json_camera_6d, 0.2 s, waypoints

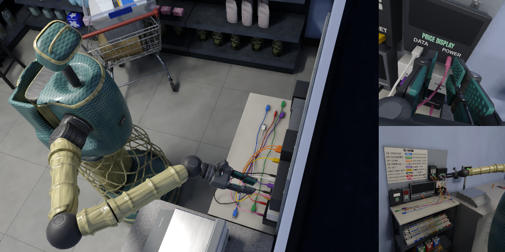R 227 223 1260, 95 31 1, -27 83 -49, 26. Base. Camera 1503, -15 -54 -83
{"arm": {"position": [0.227, 0.223, 1.260], "rotation": [0.162, -0.463, -0.872, -0.267, 0.830, -0.490], "gripper": 0.026}, "base": [0.000, 0.000, 0.000]}

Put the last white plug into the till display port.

{"arm": {"position": [0.193, 0.195, 1.291], "rotation": [0.171, -0.503, -0.847, -0.120, 0.843, -0.525], "gripper": 0.026}, "base": [0.000, 0.000, 0.000]}
